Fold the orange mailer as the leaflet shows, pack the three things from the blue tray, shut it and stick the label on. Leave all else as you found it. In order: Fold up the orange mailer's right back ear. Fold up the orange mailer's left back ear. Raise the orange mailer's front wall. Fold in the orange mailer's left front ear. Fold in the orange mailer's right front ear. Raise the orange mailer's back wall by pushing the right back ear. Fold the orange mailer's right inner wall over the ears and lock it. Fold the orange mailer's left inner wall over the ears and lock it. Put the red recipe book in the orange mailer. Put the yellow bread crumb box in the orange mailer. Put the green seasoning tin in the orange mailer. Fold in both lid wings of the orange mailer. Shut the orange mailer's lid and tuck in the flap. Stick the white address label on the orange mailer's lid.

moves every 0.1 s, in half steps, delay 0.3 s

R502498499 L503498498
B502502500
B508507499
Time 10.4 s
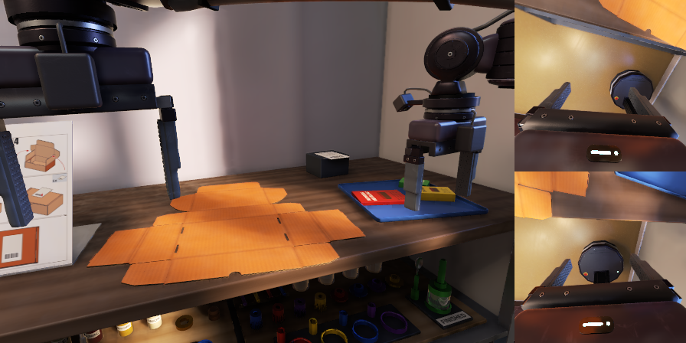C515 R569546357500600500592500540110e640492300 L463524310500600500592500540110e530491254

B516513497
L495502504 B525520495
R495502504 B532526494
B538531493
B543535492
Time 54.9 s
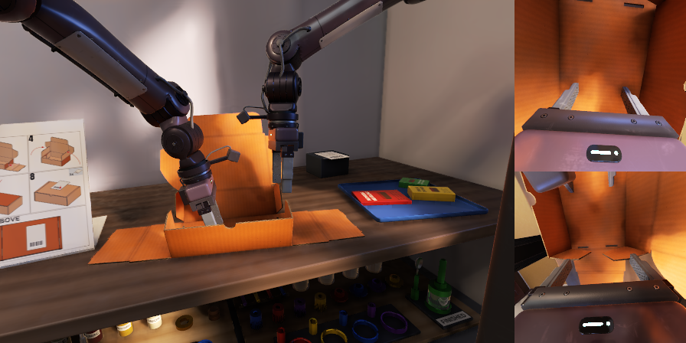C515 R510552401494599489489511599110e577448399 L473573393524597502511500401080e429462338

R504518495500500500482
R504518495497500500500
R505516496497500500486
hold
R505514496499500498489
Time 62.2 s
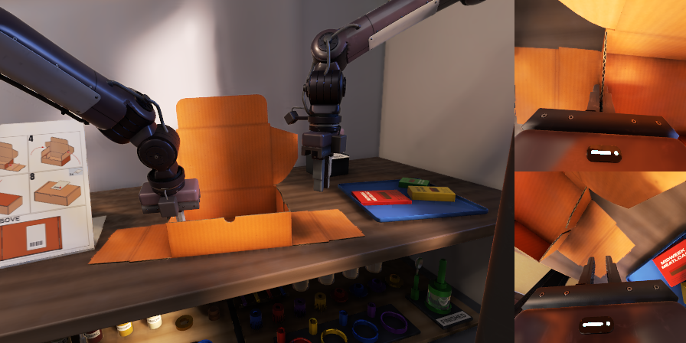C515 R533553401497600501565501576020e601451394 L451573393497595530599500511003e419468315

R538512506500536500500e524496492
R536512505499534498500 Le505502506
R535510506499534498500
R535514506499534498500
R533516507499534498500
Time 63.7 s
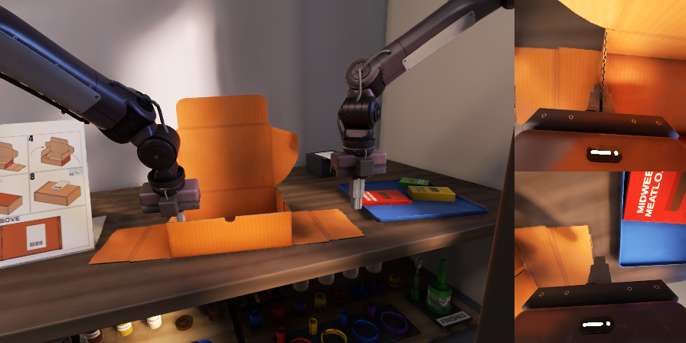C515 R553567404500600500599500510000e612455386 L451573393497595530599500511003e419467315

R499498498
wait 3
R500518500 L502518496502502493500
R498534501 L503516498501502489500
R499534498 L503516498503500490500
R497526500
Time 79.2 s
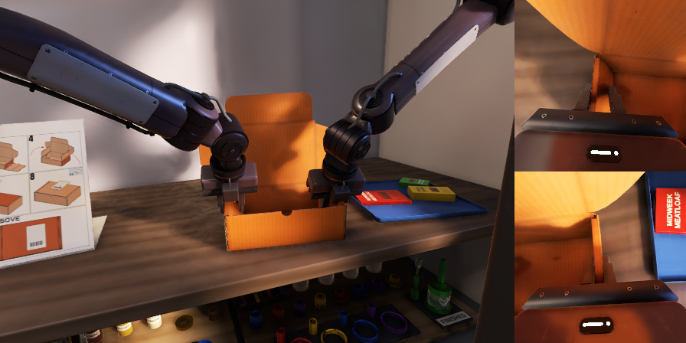C515 R536571407495586550600500510009e605462384 L480565402494584553599501511030e429476315

L502506496502500499471
L499502496
L498500497
L492498496
L489498496
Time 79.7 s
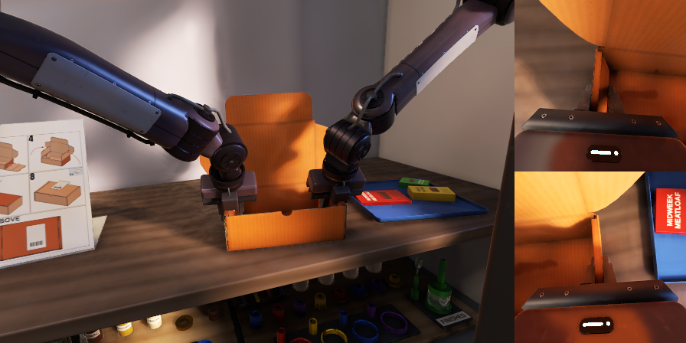C515 R536571407495586550600500510009e605462384 L480569402495584553599499511025e430477315

L493498498
hold
hold
hold
hold
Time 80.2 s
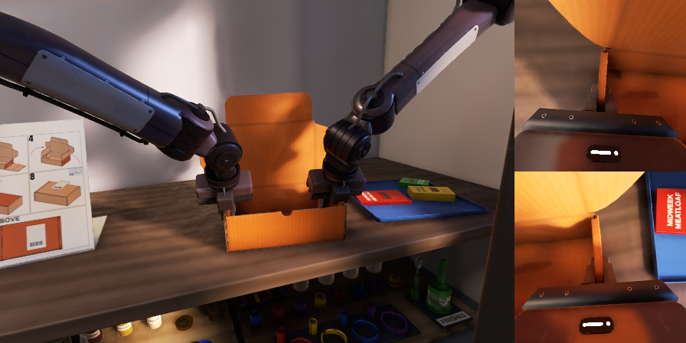C515 R536571407495586550599500510009e605462384 L478568402494584553599500511009e428476314

R500514500506500501507 L502508499499500498507
R500516500 L502516499e506500511
R500520500 L502524499
R500522500 L502530499500500500507
R500524500 L502532499
R500526500 L502532499499500498507
R500528500 L502534499
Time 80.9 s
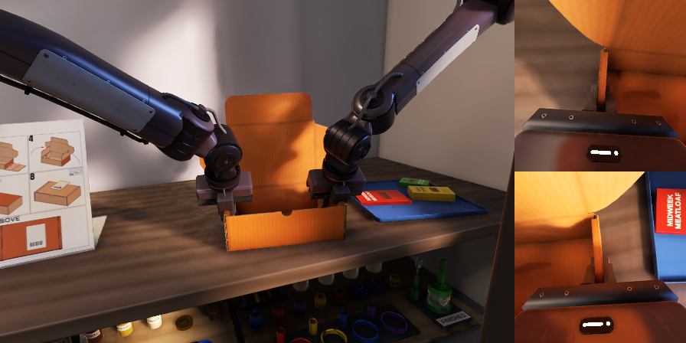C515 R536571407495586551599500510009e605462384 L478569402494584553599500511010e429476316

L502536499
hold
hold
hold
R500528500506500501511 L501534502504502499510
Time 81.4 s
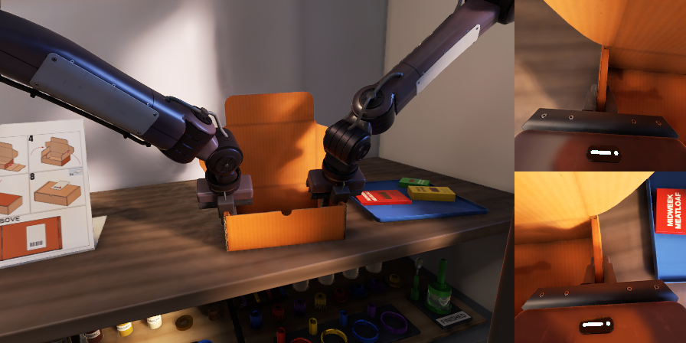C515 R536571407495586551600500510010e605462384 L478571401494586551599500511010e430477316

hold
hold
hold
R500526500
hold
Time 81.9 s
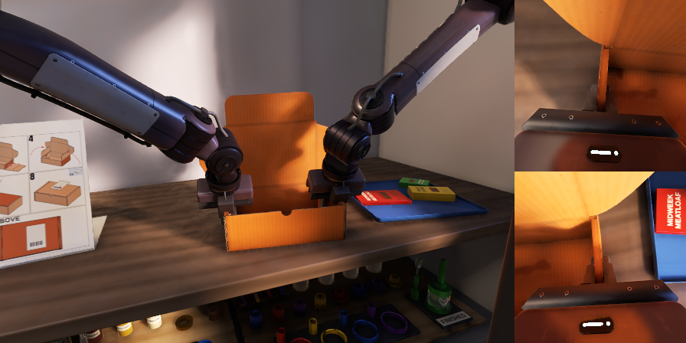C515 R536571407495586551600500510010e605463384 L478571401494586551599500511010e430477316

hold
hold
R503498490509500498520 L500506490507498502520
R503468478e509484508 L501478479
R501434469507500499500e522472508 L503446468
R502414460 L504418459506500501500
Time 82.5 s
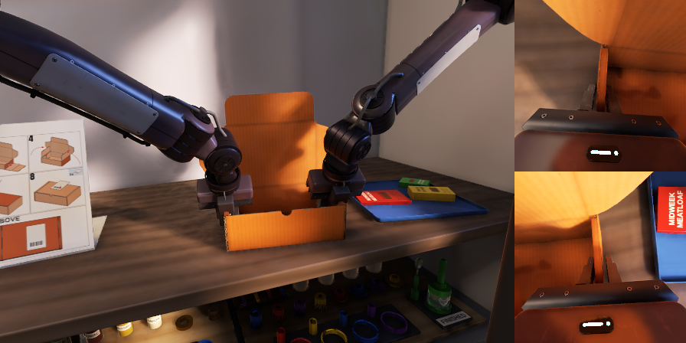C515 R536571407494587550599501510021e605463384 L478571401496586551599499510020e430477316

R507424460498494497500 L501414452501504502500
R508440471489486496500 L491420452495510504500e458468469
R512458486482480493500 L469440450488516504500e459466466
R515470493477476490500 L448462449481522505500e462464464
R522476496476474488500 L434480445476526506500
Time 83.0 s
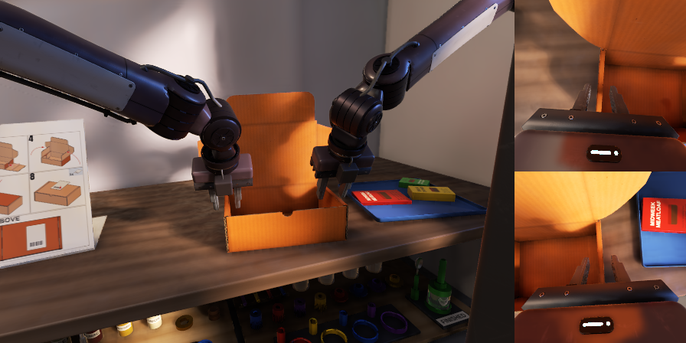C515 R537555399494586550599499512041e614457383 L479556393495586552600500509040e421472308

R528480496477474490500 L426490443476526506500
R532484496477476490500 L424494440476526506500
R536486497474476490500 L425492439476526506500
R534488502474474490500e499476516 L426494441476524506500
R534490504477474490500e495478516 L426494443478524504500
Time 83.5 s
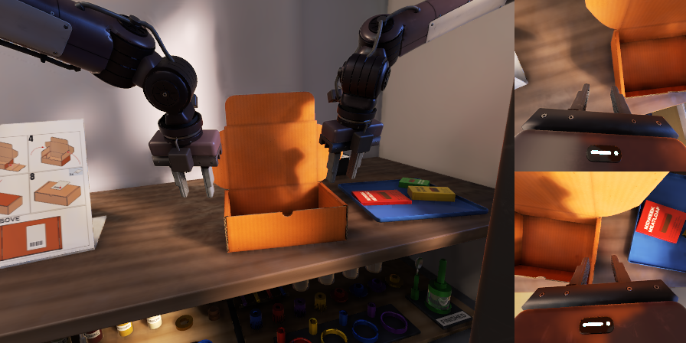C515 R542546397492595530594496535041e622453380 L465546378501593537599504488040e410462298

R534492504477476490500 L426494443478524504500
R530492502478478492500 L429494444478524507500
R518496501486488495500 L435494449479522506500
R506500498496496498500 L447496455482520503500
R502500496 L460496465487516503500
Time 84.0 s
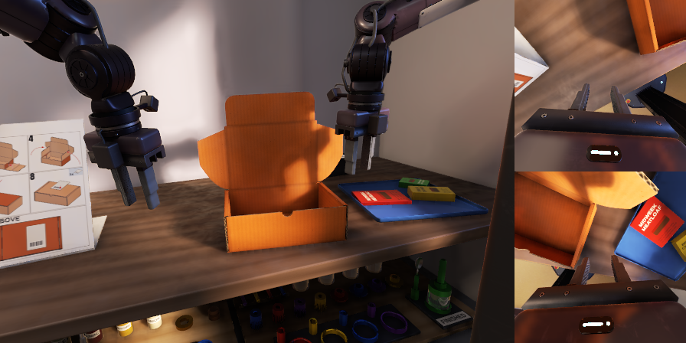C515 R552543398498600506582499557041e623447383 L444544362503599516593503464040e403449292

L470496475491510505500
L485498487
L496500495498502501500
hold
hold
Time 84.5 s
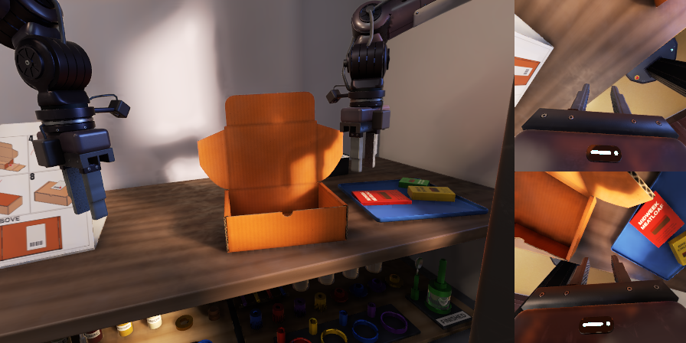C515 R554542398500600500578500562041e622446384 L431542351500600501585500448040e401443289

hold
hold
R502500496 L504500495
hold
R503500498
hold
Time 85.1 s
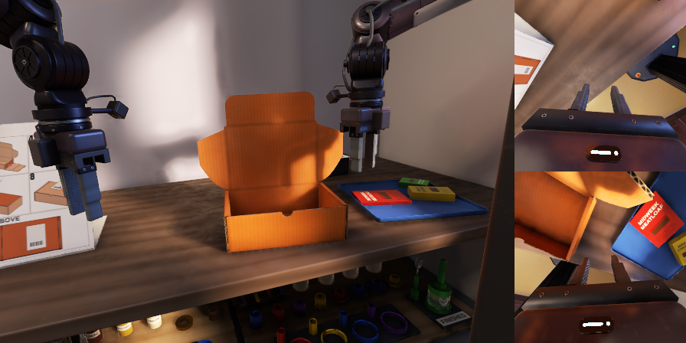C515 R554542398500600500578500562041e622446384 L430542351500600500585500447040e401443289

hold
B499499501
B497491508
B495478520
B492464533
B490454542
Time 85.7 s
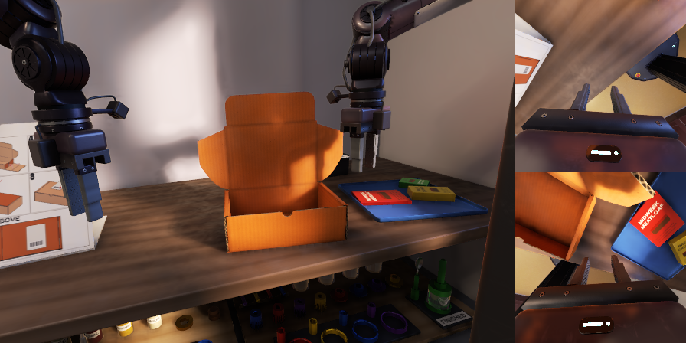C515 R554542398500600500578500562041e622446384 L430542350500600500585500447040e401443289

B489450545
L504496499500500500500 B490453543
B492461536
B495474524
B498490510
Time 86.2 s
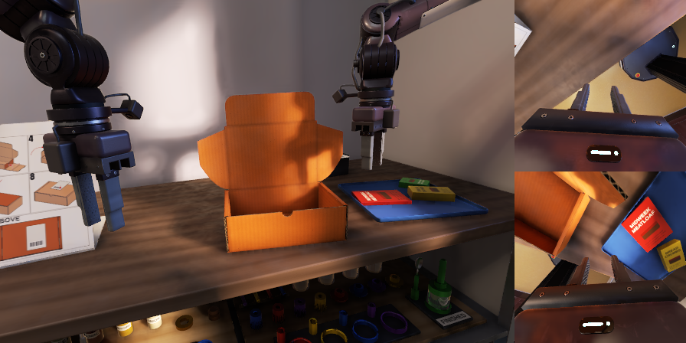C515 R562542402500600500570500572041e631446397 L445542340500600500591500459040e423443275

hold
hold
hold
hold
L511496501
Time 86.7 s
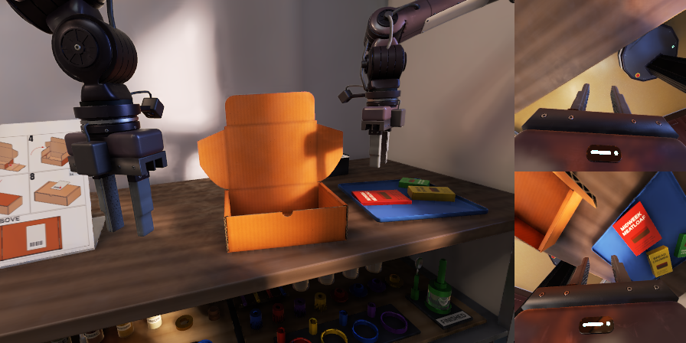C515 R565542407500600500564500577041e634447407 L453542335500600500594500466040e437443268

hold
hold
hold
hold
R513506517500486500540
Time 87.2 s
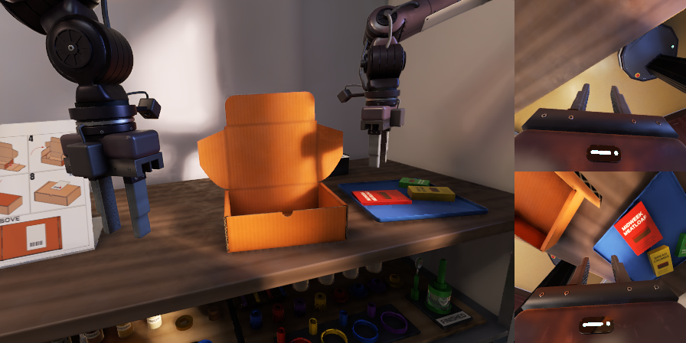C515 R565542406500600500564500577041e635446406 L454542334500600500594500466040e437443268

R528516539500470500540
R534520550500464500540
R535520552500464500540
R532520551501464502540
R531520550501462502540
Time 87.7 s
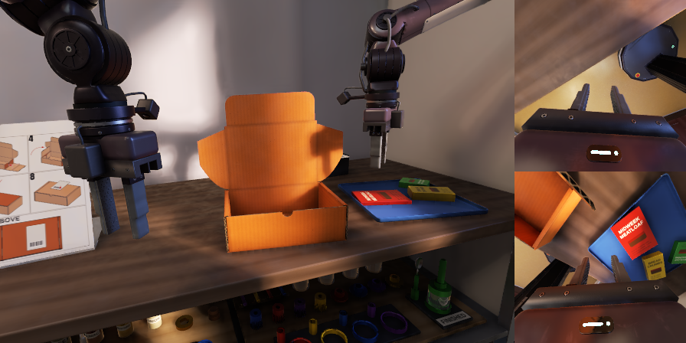C515 R567544410500600500555500584041e636445406 L453542334500600500594500466040e437443268

R532520548500462500540
R530518545502466499532
R523514540502470499500
R519512531500476500500
R512506516500488500500
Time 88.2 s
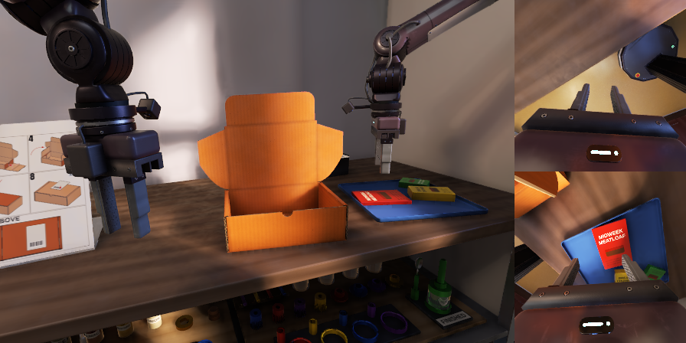C515 R576550425500600499522501598081e638443406 L453542334500600500594500466040e437443268

hold
hold
R500498497501500502500
hold
hold
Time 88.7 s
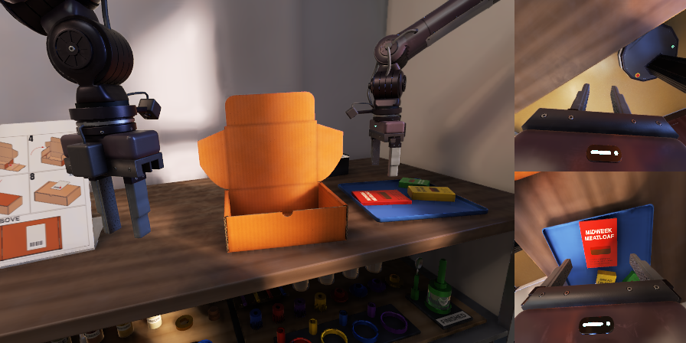C515 R580553432500600500505500600110e637443406 L453542334500600500594500466040e437443268

R499530498
R496560501
R496570501e461532505
R497568500
R500554497
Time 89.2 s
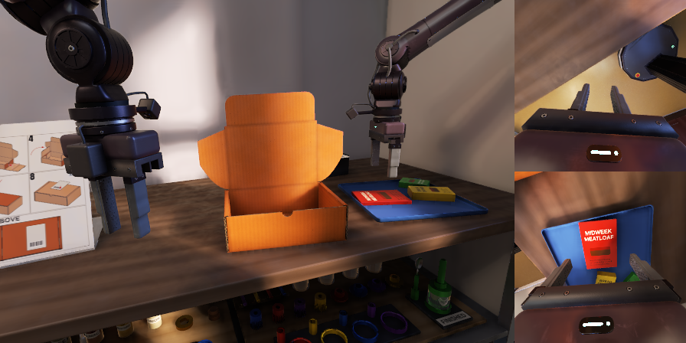C515 R580555432500600500505500600110e637444406 L453542334500600500594500466040e437443268

R502538496
R502518499
hold
R502500499
R502500499500500500495
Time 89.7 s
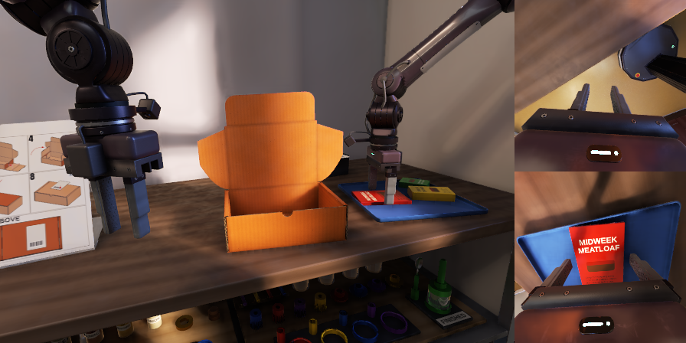C515 R579572432500600500505500600110e629452406 L453542334500600500594500466040e437443268

hold
hold
hold
R502498499500500500495
hold
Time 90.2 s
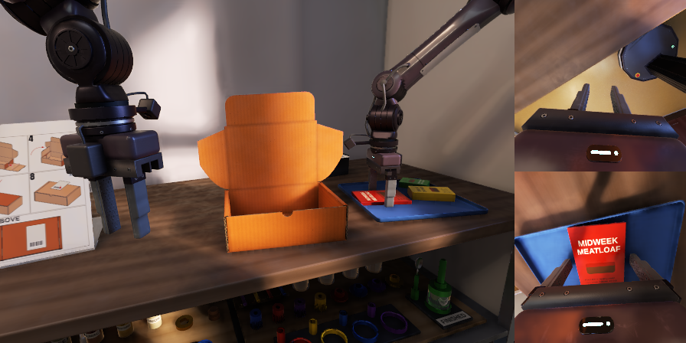C515 R579573432500600500504500600110e628453406 L453542334500600500594500466040e437443268

R500498497500500500495
hold
R502498499500500500495
hold
R502498499500500500495
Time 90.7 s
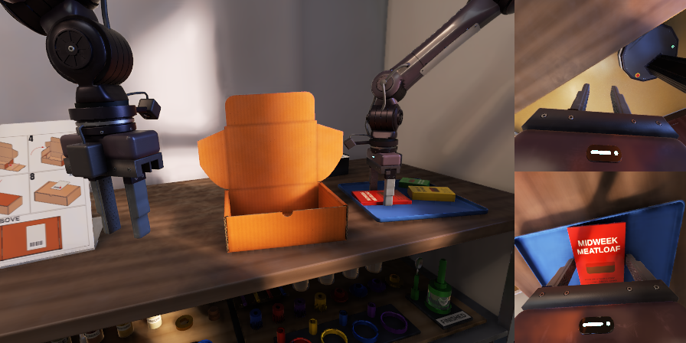C515 R579573432500600500504500600095e628453406 L453542334500600500594500466040e437443268

hold
R500494500
R500472500
R502448499
R502438496
R502438496
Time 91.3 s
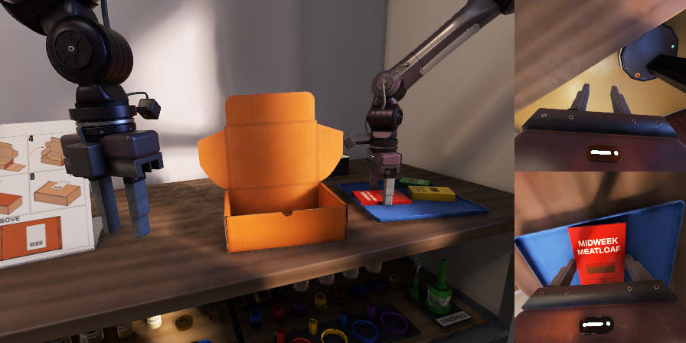C515 R579572432500600500504500600090e628453406 L453542334500600500594500466040e437443268

R502448499
R500462500
R499482498
R502494499
hold
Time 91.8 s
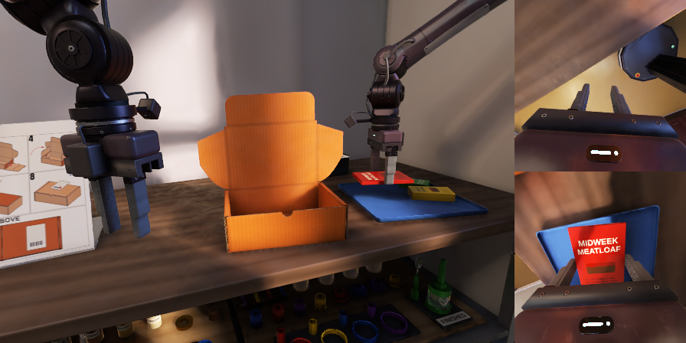C515 R580557432500600500505500600090e635445406 L453542334500600500594500466040e437443268

R502498499
R499498493
R492490473500498500500
R484482449500496500500
R476478430500494500500e503496500
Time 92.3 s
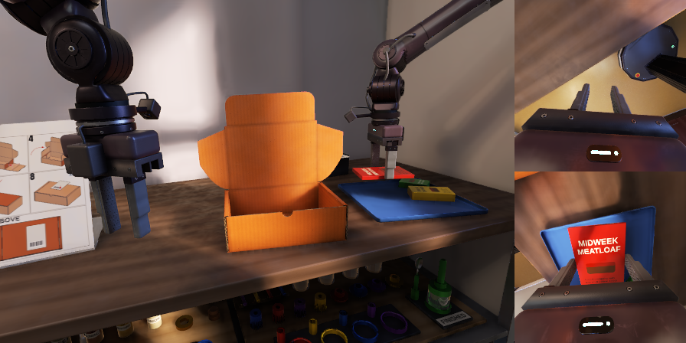C515 R579555432500600500504500600090e636445406 L453542334500600500594500466040e437443268

R470476419500494500500e500498503
R469474418500494500500e497502502
R469474418500494500500e490506503
R462476421500494500500
R452480428500492500500
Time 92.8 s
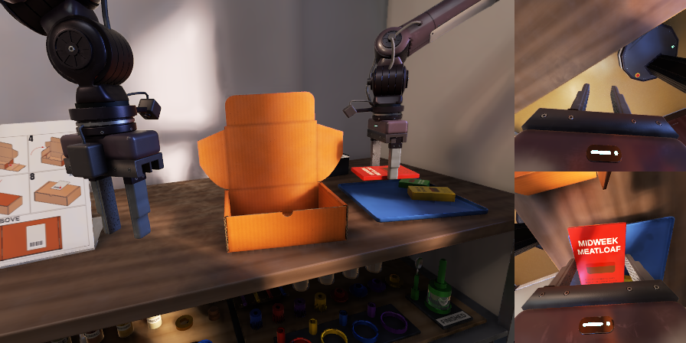C515 R573550416500600500500500600090e637444406 L453542334500600500594500466040e437443268

R435484449500492500500
R421490470500494500500
R412494484500494500500
R411498493500494500500
R411498496500496500500e406514509
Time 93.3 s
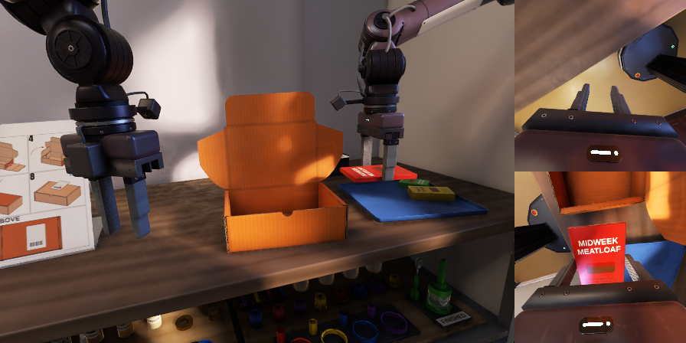C515 R559545398500600500493500600090e630448408 L453542334500600500594500466040e437443268

R411496496e405500511
R412498494e402492507
R415502495e408496498
R422520497
R436542499
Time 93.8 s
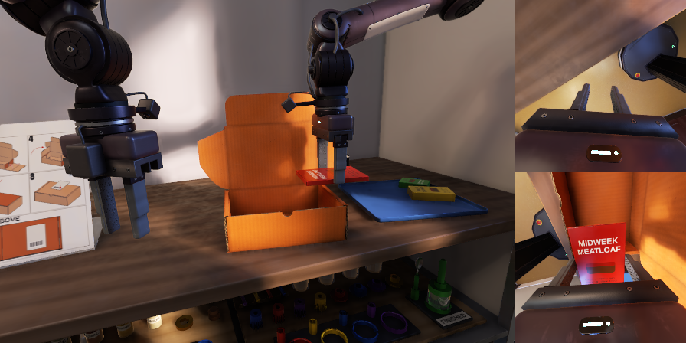C515 R533545396500600500490500599090e604453411 L453542334500600500594500466040e437443268

R464566500
R488580501
R501578502
R507568502
R506552501
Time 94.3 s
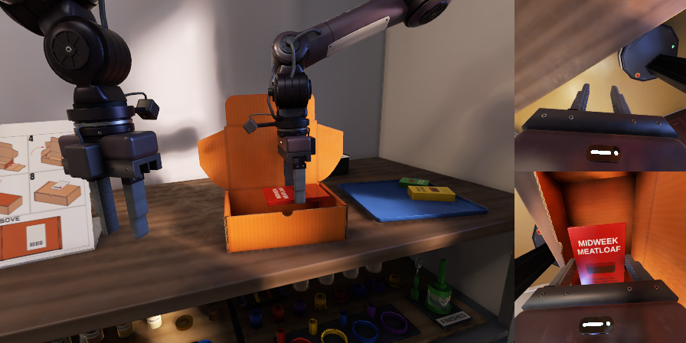C515 R516556395501600500490500599090e584456406 L453543334500600500594500466040e437443268

R503538500
R503522500
R502510499500500500510
R504502499
R504500499
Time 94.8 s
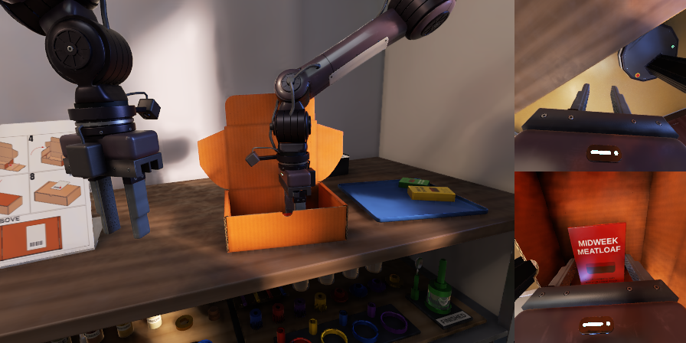C515 R516572396500600500490500599090e580463400 L453542334500600500594500466040e437443268

hold
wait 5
R503498500
R504498502
hold
hold
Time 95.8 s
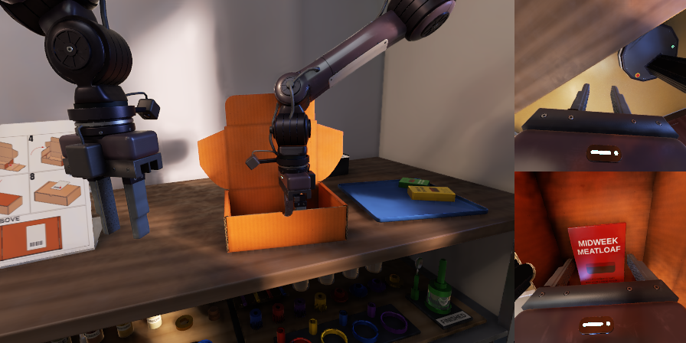C515 R516573396501600500490500599100e579464400 L453542334500600500594500466040e437443268

hold
R502470499
R502440499
R503420500
R507414499
R517412499
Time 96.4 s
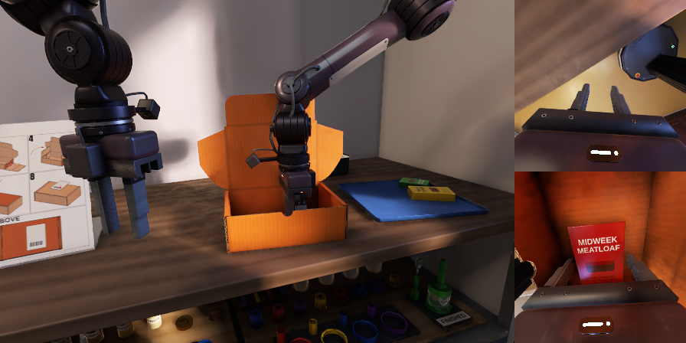C515 R516571396501600500490500599100e580463401 L453542334500600500594500466040e437443268

R532420498
R558446500e552474525
R581472503500500500495e566466527
R592490502e577470521
R595498502e581480510
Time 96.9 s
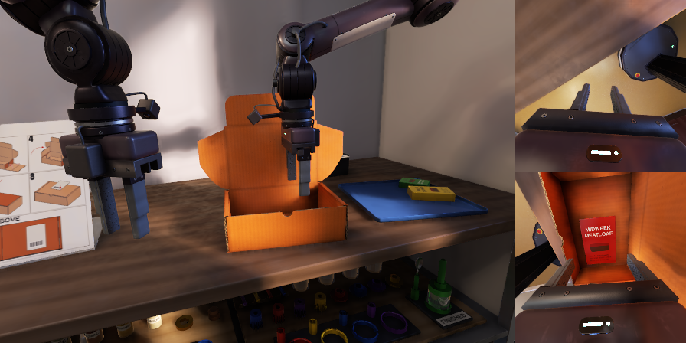C515 R519548396500600501490499599100e589455408 L453542334500600500594500466040e437443268

R595500502
R595500502499500498495
R592502505497504500500
R593502512500510500495
R588504523500514500500
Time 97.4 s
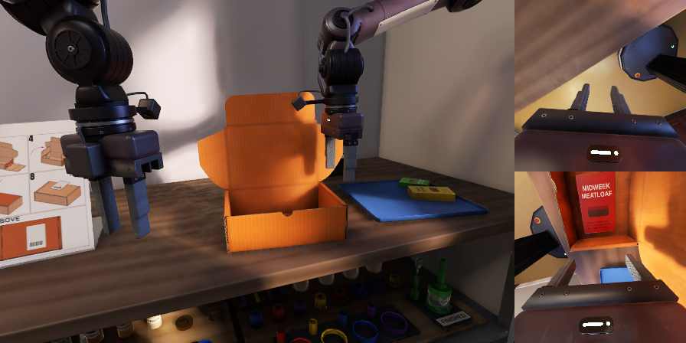C515 R543544398500600501490499599095e611448413 L453542334500600500594500466040e437443268

R586508532500514500495
R582510540500514500500
R578512546500514500496
R578512548500514500500e547472479
R578512548500514500500e541472481
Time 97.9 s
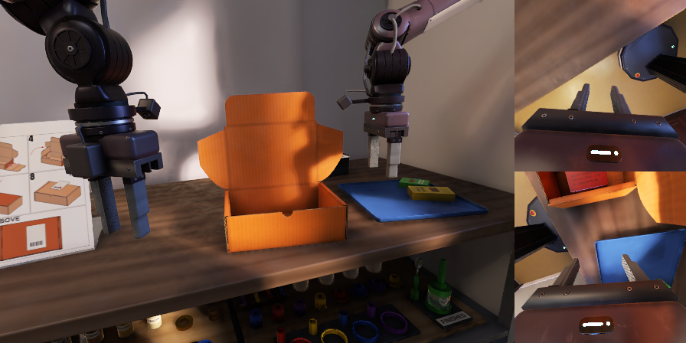C515 R568545403500600500499500600080e635443408 L453542334500600500594500466040e437443268

R577510547500514500500
R578510546500514500500
R578512546500514500500
R575512545500514500500
R567510541501512502500
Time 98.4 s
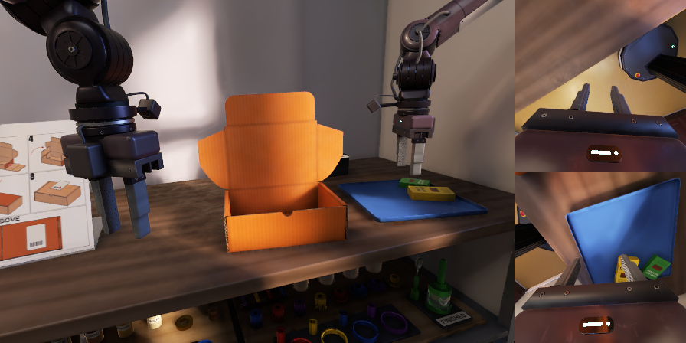C515 R590549416500600500513500599076e648435401 L453542334500600500594500466040e437443268

R558508536503510500500
R546506527502508499500
R532502518500506500500
R516500508
hold
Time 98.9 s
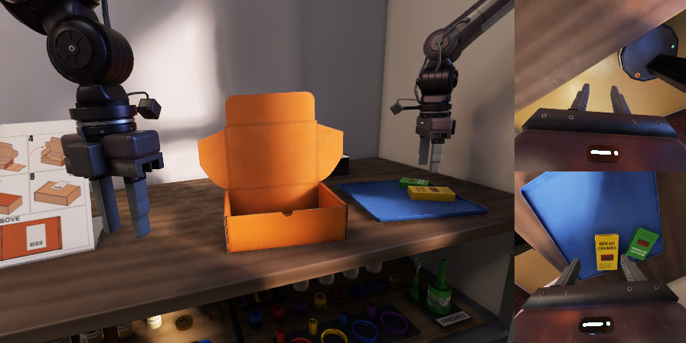C515 R609552429500600500525500597076e655432397 L453542334500600500594500466040e437443268

hold
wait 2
R499498498
R498500497
hold
hold
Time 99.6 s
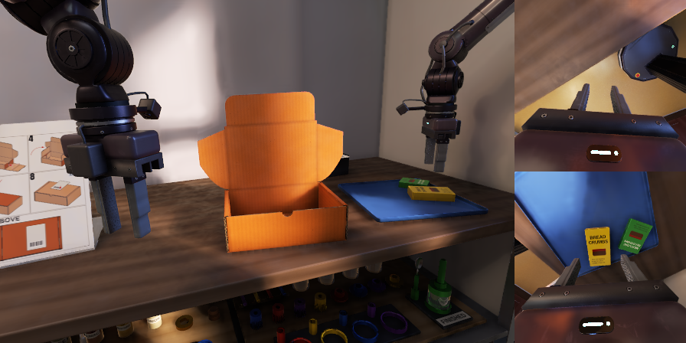C515 R614553432500600500528500596076e655432396 L453542334500600500594500466040e437443268

hold
R500528497
R499558496500502500500
R499570496e463534524
R500568497e465538517
R497552500e471534512
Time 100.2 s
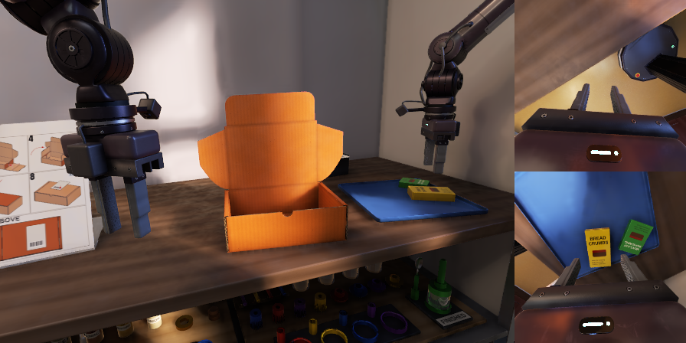C515 R613555432500600500528500596076e654433397 L453542334500600500594500466040e437443268

R501538494
R500518497
hold
hold
R500498500500500500497
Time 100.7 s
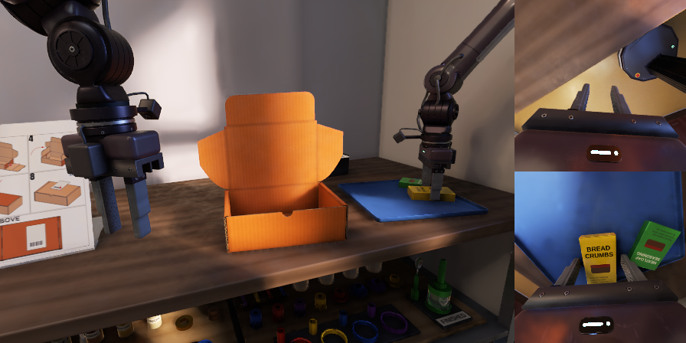C515 R613572431500600500528500596076e646442401 L453542335500600500594500466040e437443268

hold
hold
hold
R500498497502500499497
hold
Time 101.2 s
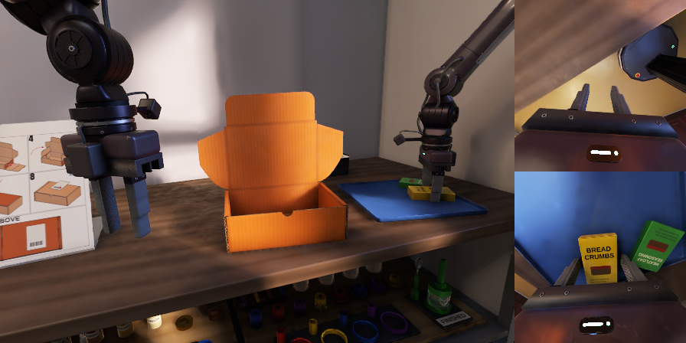C515 R613573431500600500528500596076e646443401 L453542334500600500594500466040e437443268

R500498497500500500497
hold
R502498499500500500497
hold
R502500499500500500497
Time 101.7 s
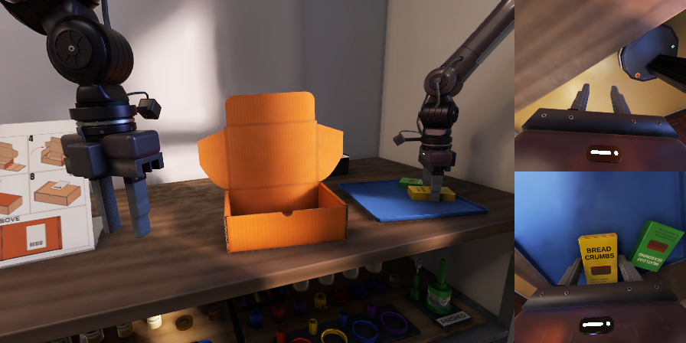C515 R613573431500600500528500596067e646442401 L453542334500600500594500466040e437443268

hold
R499498498500500500497
hold
R499498498500500500497
hold
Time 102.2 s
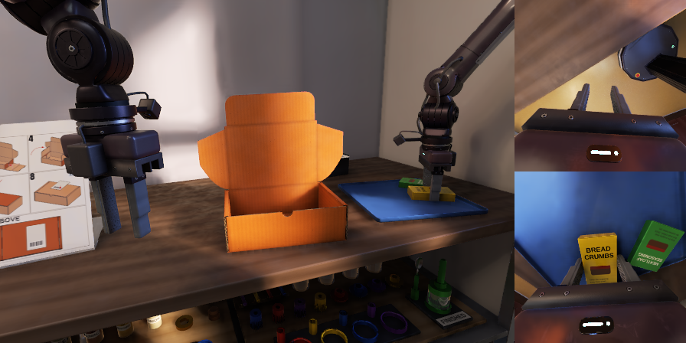C515 R613573431500600500528500596061e646443401 L453542334500600500594500466040e437443268

R500494497
R500472497
R502448499
R502438499
R502438496
R500448497
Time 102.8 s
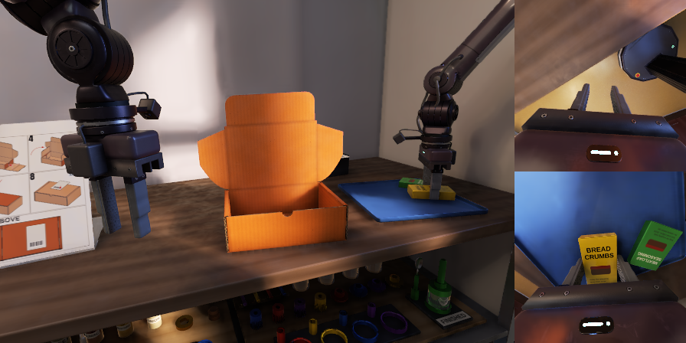C515 R613570431500600500528500596057e647441400 L453542335500600500594500466040e437443268

R499462498
R499482498
R502494499
R502498499
hold
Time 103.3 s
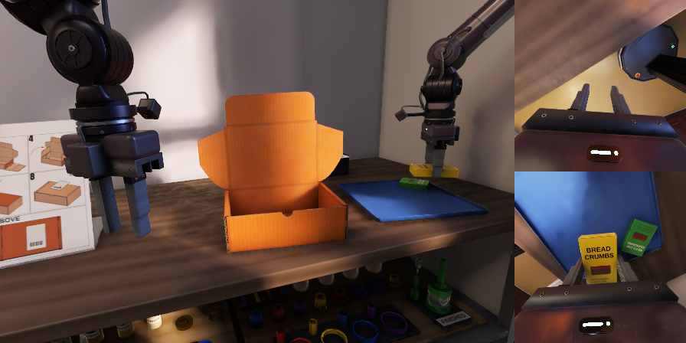C515 R613556431500600500528500596057e654433397 L453542334500600500594500466040e437443268

R496498495
R475492481501496502500
R452488464500492500500
R436484451500488500500
R424482445500486500500
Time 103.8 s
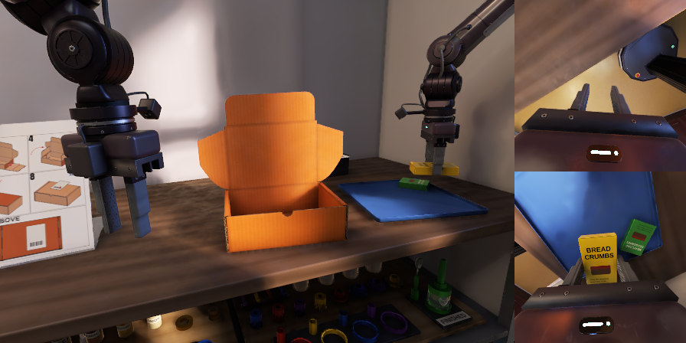C515 R613555431500600500528500596057e654433397 L453542335500600500594500466040e437443268

R422482442500488500500
R422482442500488500500e472512522
R425482442500486500500e462514527
R424480445500486500500
R424482445500488500500
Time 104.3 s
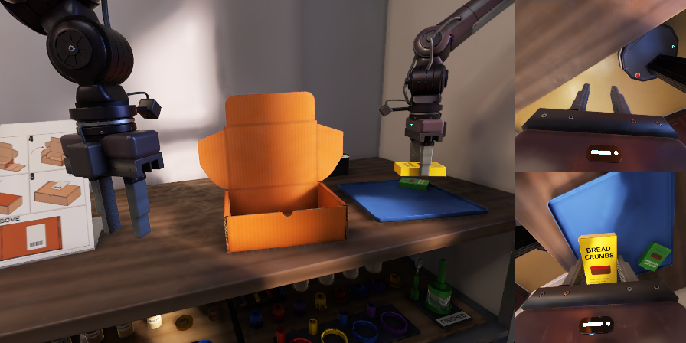C515 R595551418500600500518500598057e651435399 L453542334500600500594500466040e437443268

R422482444500488500500
R418484452500486500500
R413488463500486500500
R410492476498488501500
R406496487498488501500e404520523
